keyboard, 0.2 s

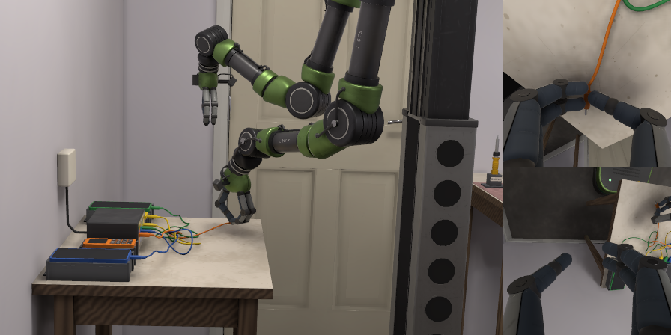R -121 265 2295, 3 99 -17, 20 -17 -96, 40, tips 0 -29 145, 12 28 147, -12 28 147. L -31 502 1991, -1 100 1, -74 -1 67, 1, tips 0 10 129, 12 -8 131, -12 -9 131. Base. Camera 1347, 1 17 98, 100 -3 0

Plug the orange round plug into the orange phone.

L> d5 f1 w1 q3 j1 x1
